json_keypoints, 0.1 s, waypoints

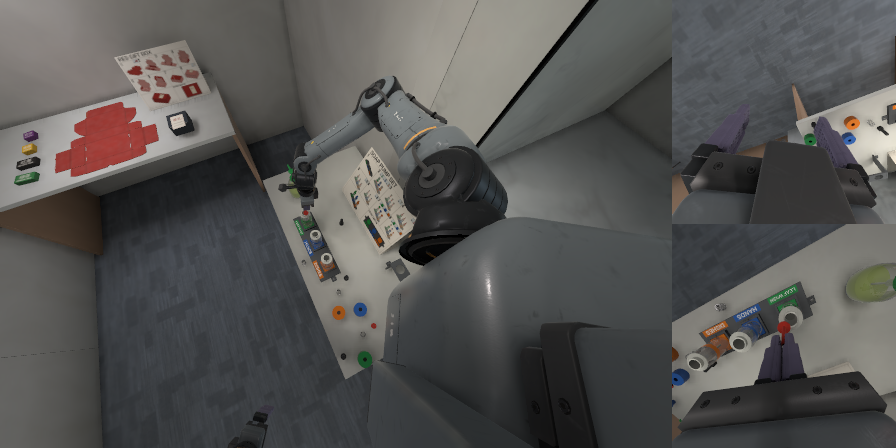R 377 -488 224, 11 4 -99, 36 -93 0, 6. L 315 235 314, 0 0 -100, 0 -100 0, 94. Base. Head -80 66. Camera 170 -58 1072, 7 -40 -91, -98 -18 0
{"right": {"points": [363.8, -493.3, 343.0, 372.0, -476.3, 223.8, 381.3, -500.5, 223.8]}, "left": {"points": [314.6, 235.0, 434.4, 314.6, 178.1, 314.4, 314.6, 292.1, 314.4]}, "base": [0.0, 0.0, 0.000], "head": [-1.394, 1.153]}

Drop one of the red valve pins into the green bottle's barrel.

{"right": {"points": [363.6, -493.3, 343.7, 371.6, -476.0, 224.5, 381.1, -500.9, 224.5]}, "left": {"points": [314.5, 235.0, 433.8, 314.5, 178.0, 313.8, 314.5, 292.0, 313.8]}, "base": [0.5, 0.0, -0.001], "head": [-1.392, 1.153]}
